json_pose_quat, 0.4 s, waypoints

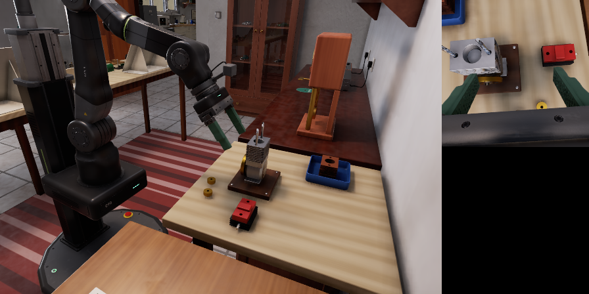R 596 25 166, 58 7 -81, 11 -99 -1, 95. Base. Camera 871 -540 448, -43 78 -45, 87 49 2
{"arm": {"position": [0.596, 0.025, 0.166], "rotation": [0.021, -0.951, -0.051, -0.305], "gripper": 0.095}, "base": [0.000, 0.000, 0.000]}

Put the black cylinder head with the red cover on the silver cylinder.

{"arm": {"position": [0.609, -0.064, 0.108], "rotation": [0.015, -0.950, -0.049, -0.309]}}
